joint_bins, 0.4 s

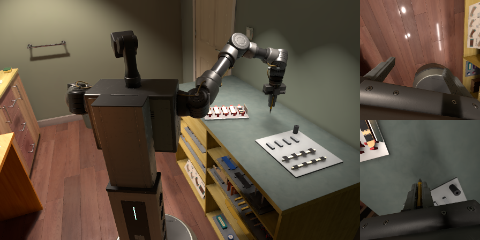R joints 120 23 111 79 62 33 -22, 441 -664 993, 0 0 -100, 13 -99 0, 10. L joints 74 36 -94 79 -74 -10 132, 550 313 734, 0 0 -100, 0 -100 0, 110. Torso joints 695. Camera -863 -307 1650, 85 11 -51, 11 -99 -4

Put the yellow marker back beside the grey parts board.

135 181 121 76 134 149 120 17 128 128 128 128 128 128 128 255 128
